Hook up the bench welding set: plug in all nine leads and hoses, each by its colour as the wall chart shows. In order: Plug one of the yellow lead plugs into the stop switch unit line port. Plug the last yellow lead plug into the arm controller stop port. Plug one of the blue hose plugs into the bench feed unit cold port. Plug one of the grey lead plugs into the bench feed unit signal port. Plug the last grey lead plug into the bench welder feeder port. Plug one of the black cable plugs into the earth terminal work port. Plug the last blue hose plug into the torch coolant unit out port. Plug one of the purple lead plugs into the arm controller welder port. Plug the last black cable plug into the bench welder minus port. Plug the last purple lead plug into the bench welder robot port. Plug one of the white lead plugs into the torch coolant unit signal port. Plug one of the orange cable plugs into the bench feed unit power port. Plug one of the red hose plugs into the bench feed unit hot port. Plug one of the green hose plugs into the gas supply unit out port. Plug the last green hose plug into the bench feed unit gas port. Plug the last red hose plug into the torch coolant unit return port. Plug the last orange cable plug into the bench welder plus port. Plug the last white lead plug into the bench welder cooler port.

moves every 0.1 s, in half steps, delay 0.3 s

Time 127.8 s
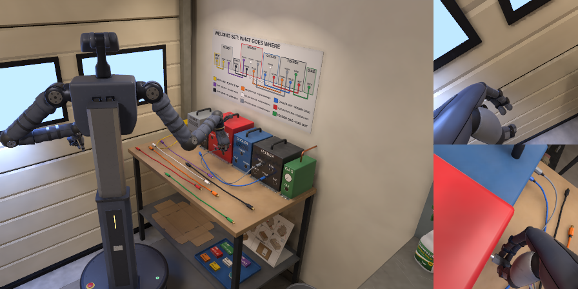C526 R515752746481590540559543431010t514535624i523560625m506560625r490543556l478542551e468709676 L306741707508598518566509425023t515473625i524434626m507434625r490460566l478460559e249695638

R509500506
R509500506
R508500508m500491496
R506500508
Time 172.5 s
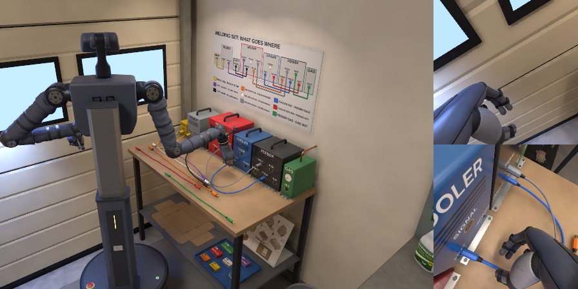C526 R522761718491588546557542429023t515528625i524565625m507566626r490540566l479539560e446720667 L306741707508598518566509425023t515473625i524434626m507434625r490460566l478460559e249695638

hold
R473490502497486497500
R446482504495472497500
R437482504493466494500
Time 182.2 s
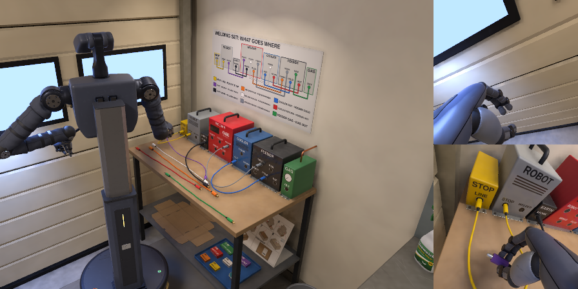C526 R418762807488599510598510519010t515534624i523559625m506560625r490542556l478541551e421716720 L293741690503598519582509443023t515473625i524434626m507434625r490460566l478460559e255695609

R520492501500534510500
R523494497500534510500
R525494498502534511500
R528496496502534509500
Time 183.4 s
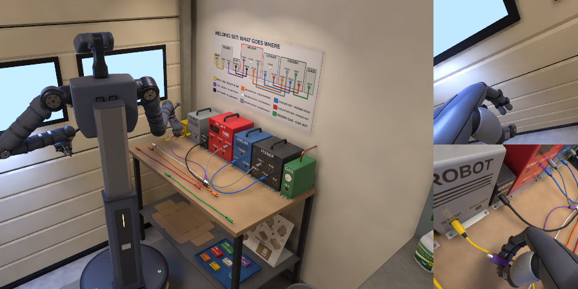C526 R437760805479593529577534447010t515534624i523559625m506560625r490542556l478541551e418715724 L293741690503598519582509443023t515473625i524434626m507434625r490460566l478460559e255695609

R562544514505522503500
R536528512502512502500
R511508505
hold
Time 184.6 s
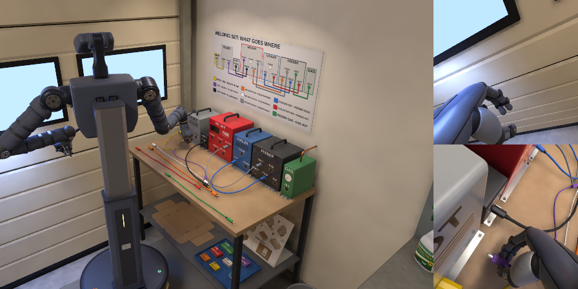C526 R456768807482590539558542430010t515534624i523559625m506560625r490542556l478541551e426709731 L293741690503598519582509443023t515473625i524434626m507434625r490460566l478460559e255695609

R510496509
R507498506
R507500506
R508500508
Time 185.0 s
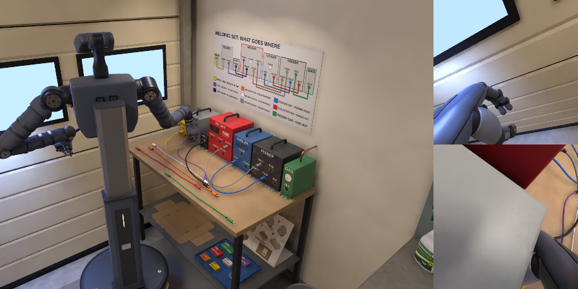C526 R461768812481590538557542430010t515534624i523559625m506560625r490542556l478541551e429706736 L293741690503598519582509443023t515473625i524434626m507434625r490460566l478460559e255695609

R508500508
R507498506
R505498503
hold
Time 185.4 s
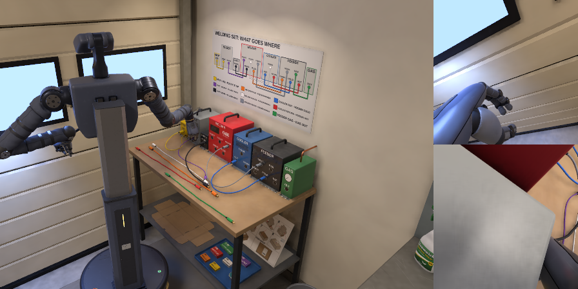C526 R463768813481590538557542430010t513534624i523559625m506560625r490542556l478541551e430704738 L293741690503598519582509443023t515473625i524434626m507434625r490460566l478460559e255695609

hold
R506498508t505528488i499486495m500487493
R509496512t506531485i498484494m500485492
R511496517t507532485m500484492
R512496517i497483493
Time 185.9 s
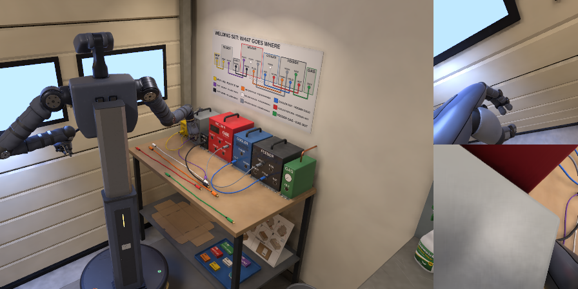C526 R463768813481590538557542430010t513534624i523559625m506560625r490542556l478541551e430703738 L293741690503598519582509443023t515473625i524434626m507434625r490460566l478460559e255695609

R514496518m498483492
R516496520
hold
hold
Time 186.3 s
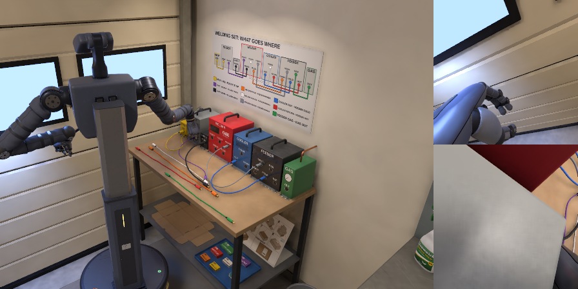C526 R463768814480591537557541429009t512536624i524559625m508560625r490542556l478541551e431701740 L293741689503598520582509443023t515473625i524434626m507434625r490460566l478460559e255695609

Rt507532485m500484493
hold
R508498510t507530486i497483493m499485493
R502500500t506527489i497485495m499487494
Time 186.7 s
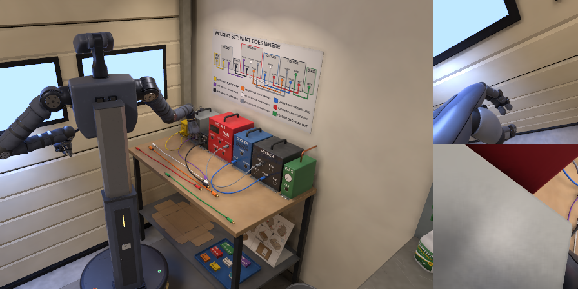C526 R464768815480591537557542429009t511536624i524560625m506560625r490542556l478541551e431700741 L293741689503598519582509443023t515473625i524434626m507434625r490460566l478460559e255695609

R494502490t506524490i497486495
R494502490t506523491i498487495m500488495
Rt504522491m499489495
Rt503522492i498488496m499490496
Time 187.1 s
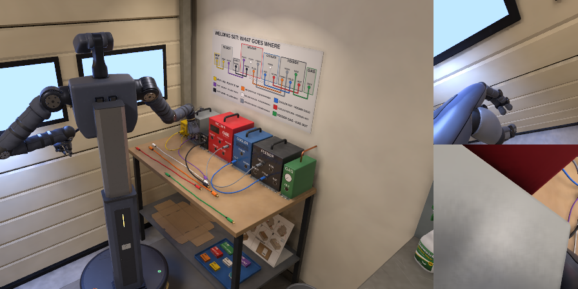C526 R464768815481590538557542429010t511536624i524560626m506561625r490542556l478541551e431701740 L293741690503598519582509443023t515473625i524434626m507434625r490460566l478460559e255695609

Rt503521492i498489496
Rt502516495i498492497m499493497
Rt501506498i500497499m500497499
Rt500499500i500501500m500501500
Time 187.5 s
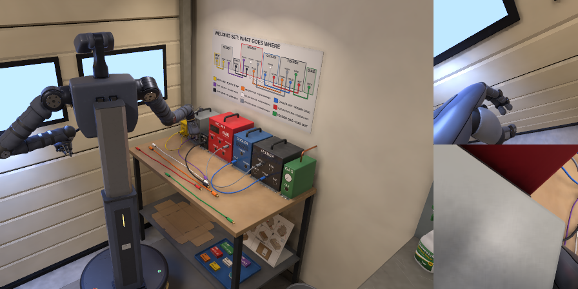C526 R464768814481590539557542430011t513534624i524560626m507560625r490542556l478541551e430703739 L293741690503598519582509443023t515473625i524434626m507434625r490460566l478460559e255695609

Rt500498500i500502500m500502500
Rt500498500i500503500m500503500
Rt500497500i500504500m500504500
Rt501496500i500504500r500500503l500499503
Rm499502500r500499504
Rr500498507l501498506
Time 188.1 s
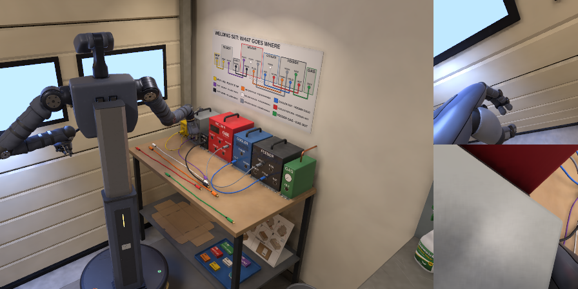C526 R464768814481590538557542430016t513531624i524562626m507563625r490542556l478541551e430703738 L293741690503598519582509443023t515473625i524434626m507434625r490460566l478460559e255695609

Rr500499504l501499503
Rt501500500r500500503
Rr500500502l500500502
R498498498l501499502
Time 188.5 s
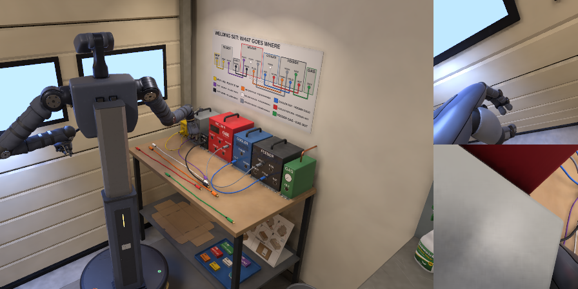C526 R464768814481590538557542430023t514528624i524566626m506566625r490541562l478539556e430703738 L293741690503598519582509443023t515473625i524434626m507434625r490460566l478460559e255695609

R499490494r500500502l500500502
R497480485r500500502l500500502
R490472473
R476470462
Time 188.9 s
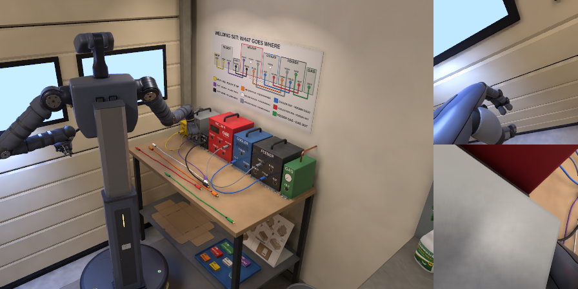C526 R463767813481590538557542430023t515528624i524566626m506566625r490541565l479539558e430704737 L293741690503598519582509443023t515473625i524434626m507434625r490460566l478460559e255695609

R458476449
R449484445
R465492465
R488498489
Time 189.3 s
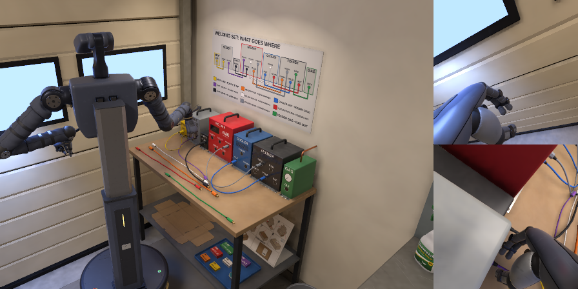C526 R458761805481590538557542430023t515528624i524566626m506566625r490541566l478539560e426711728 L293741690503598519582509443023t515473625i524434626m507434625r490460566l478460559e255695609

hold
hold
R500500500
hold
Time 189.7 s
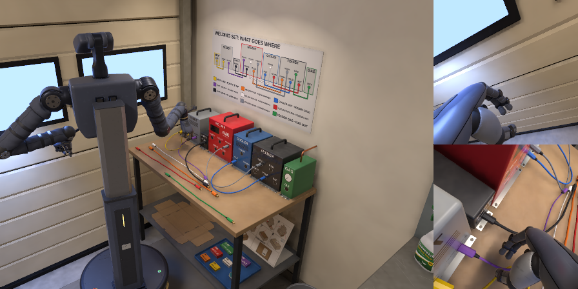C526 R454760801481590538557542430023t515528624i524566626m506566625r490541566l478539560e423714724 L293741690503598519582509443023t515473625i524434626m507434625r490460566l478460559e255695609

R490496491498492498500
R476492478497476495500e507514471
R468490468495466495500
R465490465495464495500
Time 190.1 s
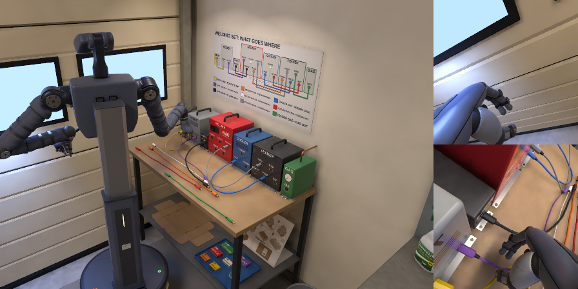C526 R453760800480591537559541431023t515528624i524566626m506566625r490541566l478539560e423714723 L293741690503598519582509443023t515473625i524434626m507434625r490460566l478460559e255695609

R463490465495464493500
R463490465497464493500
R463490465497464493500
R463490465497464493500
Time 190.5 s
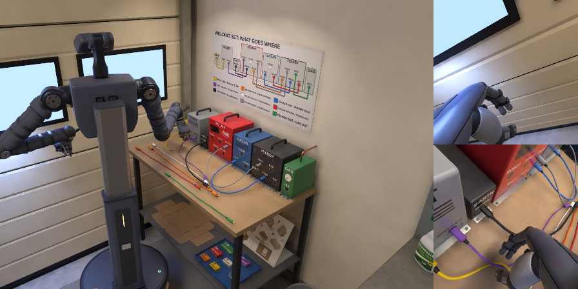C526 R446758793476593530575537445023t515528624i524566626m506566625r490541566l478539560e424718716 L293741690503598519582509443023t515473625i524434626m507434625r490460566l478460559e255695609

R465490465497464493500
R464488467497464493500
R462488467500464492500e520504457
R463490465500464492500e522502456
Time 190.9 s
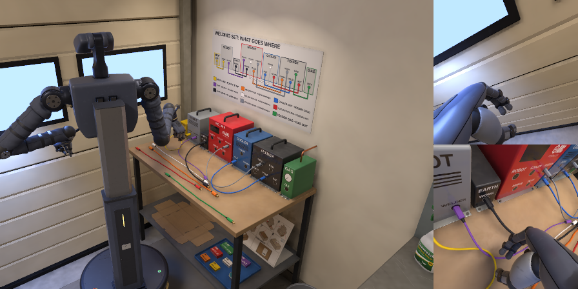C526 R437756784475595520591530471023t515528624i524566626m506566625r490541566l478539560e426721703 L293741690503598519582509443023t515473625i524434626m507434625r490460566l478460559e255695609

R463490465500464492500e522502458
R463490465501464494500
R463490465501464494500
R463490465502464492500
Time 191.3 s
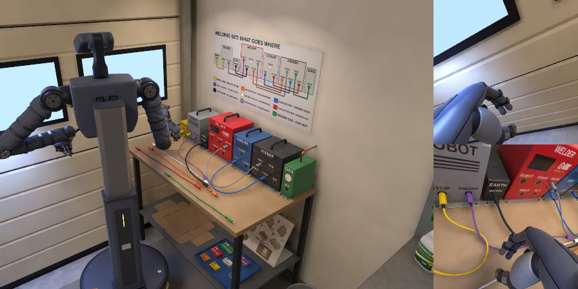C526 R428753776477596513597524497023t515528624i524566626m506566625r490541566l478539560e430722694 L293741690503598519582509443023t515473625i524434626m507434625r490460566l478460559e255695609

R463490465504464493500
R463490465503464495500
R463490465503464495500
R463490465503464495500e533488473
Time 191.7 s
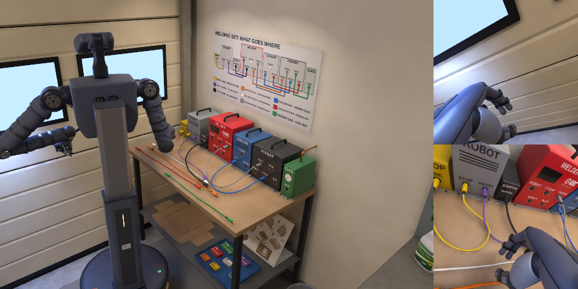C526 R420751768480598509595518525023t515528624i524566626m506566625r490541566l478539560e434721685 L293741690503598519582509443023t515473625i524434626m507434625r490460566l478460559e255695609

R463490465503464495500e534486475
R463490465505464495500e531486474
R463488465505464495500e531484474
R463488465507464495500e532482477
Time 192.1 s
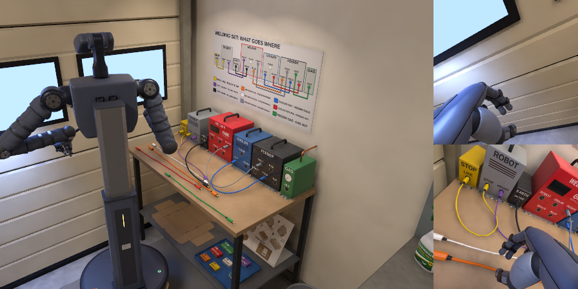C526 R413749761482598506587513547023t515528624i524566626m506566625r490541566l478539560e439720680 L293741690503598519582509443023t515473625i524434626m507434625r490460566l478460559e255695609

R463490465507464495500e534482479
R463492463507464495500e533482483
R463490463507464497500e532480485
R463490465507464497500e532480487
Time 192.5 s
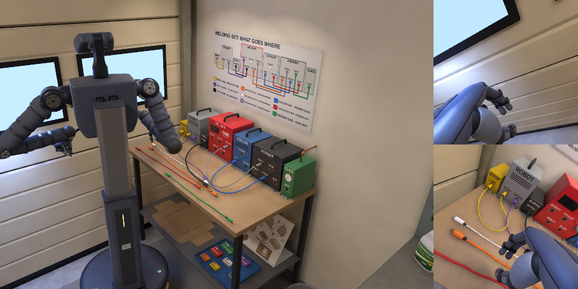C526 R405747753485599506571507570023t515528624i524566626m506566625r490541566l478539560e446716674 L293741690503598519582509443023t515473625i524434626m507434625r490460566l478460559e255695609

R465490465507464497500e531480491
R465490463506464499500e530478493
R463490463506464499500e532478495
R463490463508464500500e531478499
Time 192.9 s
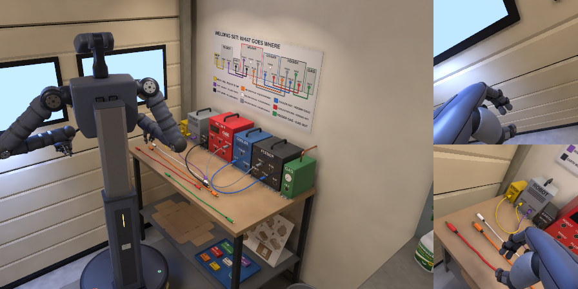C526 R396744745486599508546500589023t515528624i524566626m506566625r490541566l478539560e455711670 L293741690503598519582509443023t515473625i524434626m507434625r490460566l478460559e255695609

R465490463508464500500e531478501
R465490465508464500500e528480504
R471492473506474501500e521484507
R487496487502488500500e509492504
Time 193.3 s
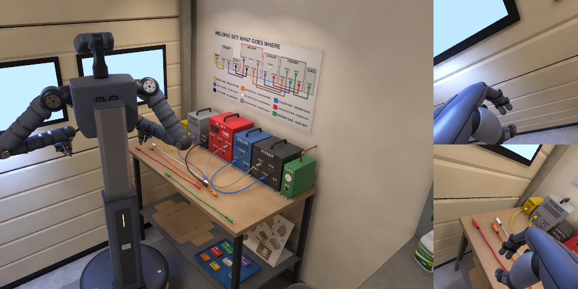C526 R387742736485598509520494598023t515528624i524566626m506566625r490541566l478539560e461706670 L293741690503598519582509443023t515473625i524434626m507434625r490460566l478460559e255695609

Re504498501
hold
hold
B498500496
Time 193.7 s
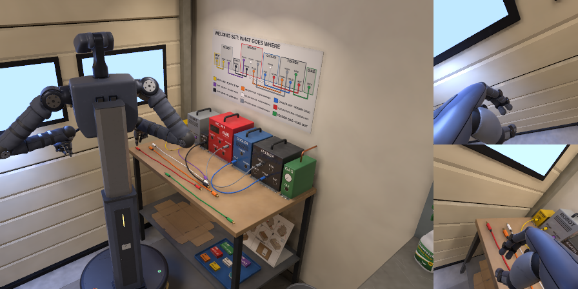C526 R384741733484598510508491599023t515528624i524566626m506566625r490541566l478539560e464704671 L293741690503598519582509443023t515473625i524434626m507434625r490460566l478460559e255694609

B494500484
B488500467
R503500497 B482501451
L505498497 B478501440
R505500497 B476501436
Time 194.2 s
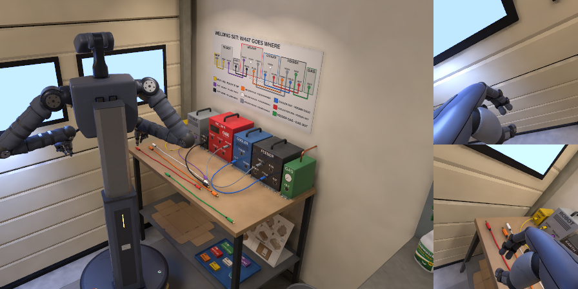C526 R387741731484598510511491599023t515528624i524566626m506566625r490541566l478539560e466704664 L295741691504598519580508441023t515473625i524434626m507434625r490460566l478460559e254695612

L500500500 B477501436
B479501441
B483501452
R498500502 B488501468
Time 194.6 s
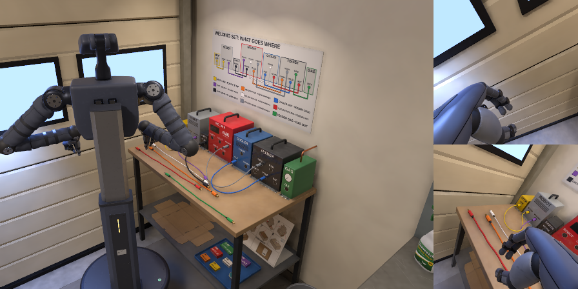C526 R406741717486598513529491595023t515528624i524566626m506566625r490541566l478539560e471704636 L308741694507598518568509427023t515473625i524434626m507434625r490460566l478460559e254695625

R498500502 B494500486
R497500503 L498500502 B498500496
B500500494
B501500487
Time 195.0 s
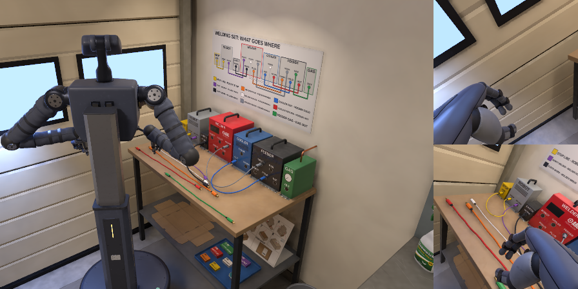C526 R417741705488598515541491591023t515528624i524566626m506566625r490541566l478539560e472704620 L318741696509598517558509419023t515473625i524434626m507434625r490460566l478460559e254695632

B500500479
L502500498 B500500472
B500500466
B500500461
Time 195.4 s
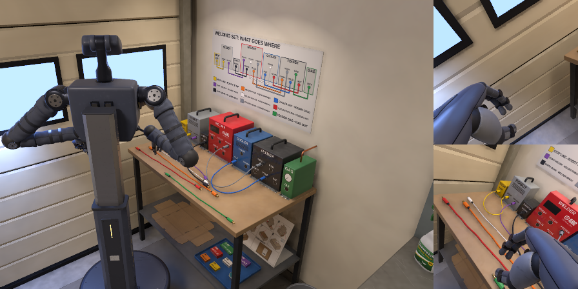C526 R418741705488598515543491590023t515528624i524566626m506566625r490541566l478539560e471704618 L318741697510598517557509418023t515473625i524434626m507434625r490460566l478460559e254695635

R500500500 B500500456
B500500450
B500500445
B500500440
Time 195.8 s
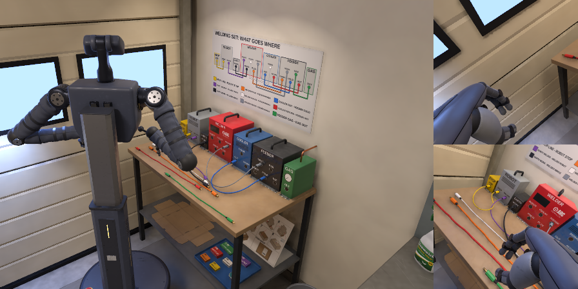C526 R427741699490598516553491584023t515528624i524566626m506566625r490541566l478539560e469704605 L327741703512598516547509412023t515473625i524434626m507434625r490460566l478460559e256695651

B500500436
L502500500 B500500432
B500500428
B500500425
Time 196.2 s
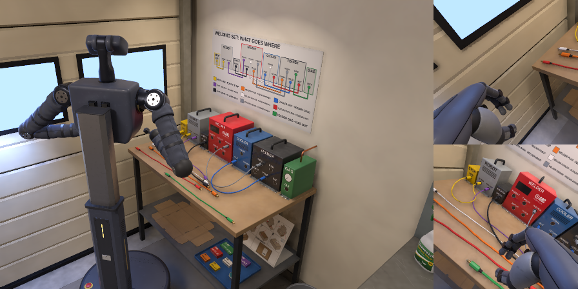C526 R439741689493598518567491574023t515528624i524566626m506566625r490541566l478539560e463704588 L341741710514598513531509405023t515473625i524434626m507434625r490460566l478460559e262695672

R502500498 B500500422
B500500420
B500500418
B500500417
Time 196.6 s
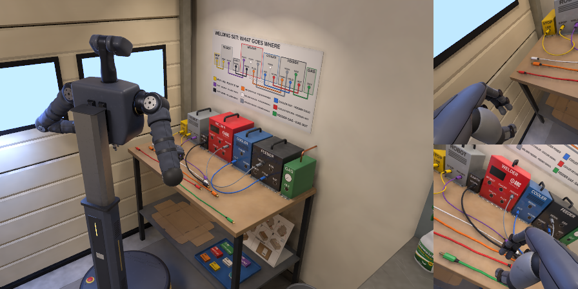C526 R450741673497598519582491557023t515528624i524566626m506566625r490541566l478539560e452704569 L360741715517598510509509401023t515473625i524434626m507434625r490460566l478460559e275695696

B500500416
B500500416
B500500416
B500500417
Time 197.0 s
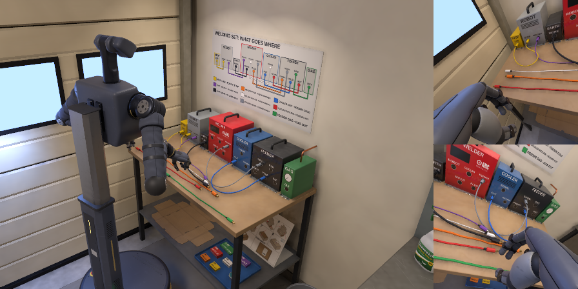C526 R459741652502598519593491535023t515528624i524566626m506566625r490541566l478539560e434704551 L382741716519598505484509402023t515473625i524434626m507434625r490460566l478460559e295695719

B500500418
B500500420
B500500422
B500500425
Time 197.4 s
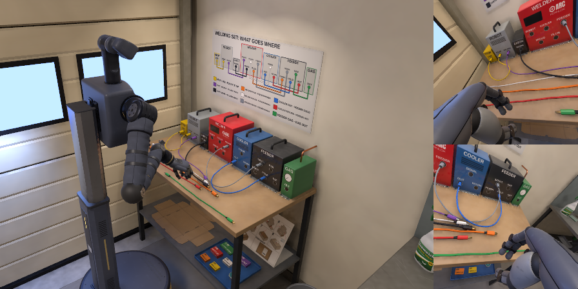C526 R463741630507598518599491510023t515528624i524566626m506566625r490541566l478539560e413704539 L404741711519598501459509409023t515473625i524434626m507434625r490460566l478460559e321695736

B500500429
B500500432
B500500436
B500500440
